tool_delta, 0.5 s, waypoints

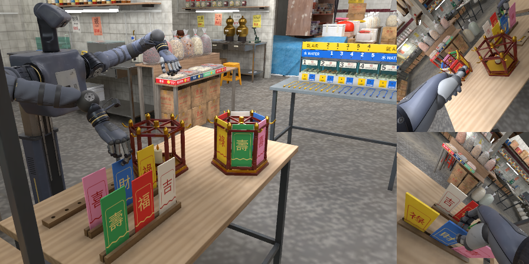R -259 455 989, 5 100 -3, 83 -5 -55, 13, tips 15 32 124, 24 61 125, 6 61 126, -10 40 66, -21 39 60. L -159 301 1656, 0 100 0, -61 0 79, 0, tips 64 -96 80, 22 -63 93, 5 -64 98, -12 -60 93, -30 -54 80. Base. Camera 652, 0 34 94, 100 1 0

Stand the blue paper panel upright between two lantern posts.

R500500500500500500487t500508500i500491500m500493499r500500500l500500500 L500500500t500500500i500500500m500500500r500501499l500501500 B500500500
